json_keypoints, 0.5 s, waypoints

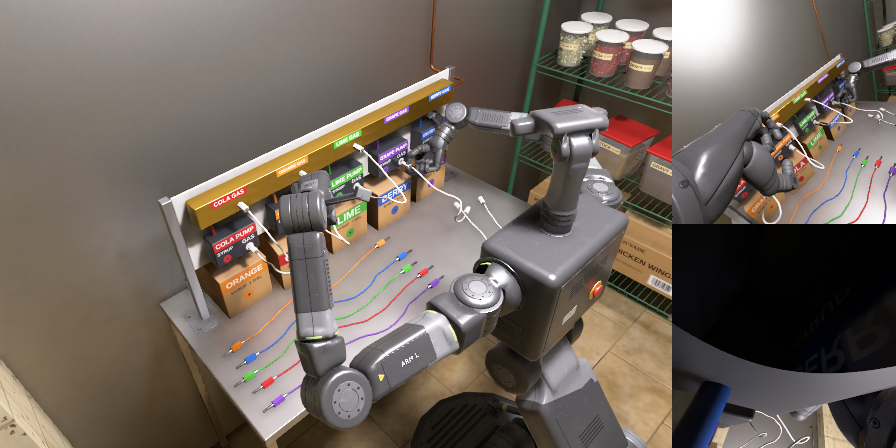R 567 -168 212, 19 98 -7, -15 -4 -99, 2, tips 17 34 107, 19 57 108, 6 45 62, -10 43 56, -22 42 51. L 334 312 457, 21 -43 -88, -79 46 -41, 18, tips 17 -24 106, 17 -70 107, 6 -43 74, -10 -41 66, -21 -39 59. Base. Camera -333 810 1103, 61 -46 -64, -64 -76 -6
{"right": {"points": [544.3, -285.4, 220.6, 568.2, -167.3, 222.8, 564.9, -168.3, 201.0], "thumb": [16.6, 33.7, 106.6], "index": [19.4, 56.7, 108.4], "middle": [6.5, 44.9, 62.4], "ring": [-10.4, 42.9, 55.8], "little": [-21.9, 42.0, 50.9]}, "left": {"points": [309.0, 362.7, 562.7, 319.1, 320.4, 449.2, 349.0, 302.8, 464.8], "thumb": [17.0, -23.5, 106.4], "index": [16.9, -69.7, 107.3], "middle": [6.4, -43.5, 74.1], "ring": [-10.2, -40.6, 65.8], "little": [-21.1, -39.2, 59.3]}, "base": [0.0, 0.0, 0.000]}

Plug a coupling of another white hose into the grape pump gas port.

{"right": {"points": [547.2, -285.5, 221.0, 571.2, -167.5, 222.2, 568.2, -168.4, 202.4], "thumb": [20.4, 49.8, 96.5], "index": [21.4, 40.7, 99.3], "middle": [6.5, 44.9, 62.8], "ring": [-10.3, 42.5, 56.0], "little": [-21.3, 41.3, 51.1]}, "left": {"points": [308.0, 362.6, 562.9, 318.0, 320.4, 449.4, 348.2, 302.6, 465.2], "thumb": [16.2, -23.6, 106.6], "index": [17.0, -70.3, 108.0], "middle": [6.4, -43.6, 73.7], "ring": [-10.2, -40.6, 65.7], "little": [-21.1, -39.3, 58.8]}}
